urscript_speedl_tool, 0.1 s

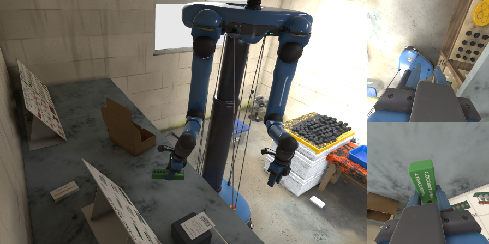R -9 808 842, -32 94 11, 3 13 -99, 40. L 489 803 821, 0 100 1, -82 1 -57, 36. Base. Camera 1739, 4 52 85, 100 -8 0

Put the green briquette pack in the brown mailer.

speedl(in_tool([-0.086, -0.241, 0.068, 0.33, -0.03, 0.78]), a=5) # right
rq_move(174) # right
speedl(in_tool([0.000, 0.000, 0.000, 0.00, 0.00, 0.00]), a=5) # left
rq_move(157) # left
set_base([0.000, 0.000, 0.00])
